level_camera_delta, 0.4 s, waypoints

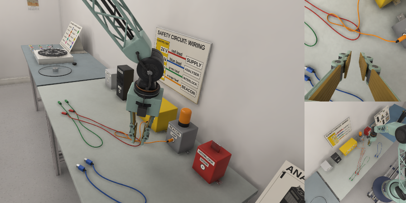R 0 527 680, -5 99 16, 99 7 -11, 26. Base. Camera 626, 5 46 89, 99 -11 0

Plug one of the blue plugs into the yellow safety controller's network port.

R437503474509449502500 B500500500
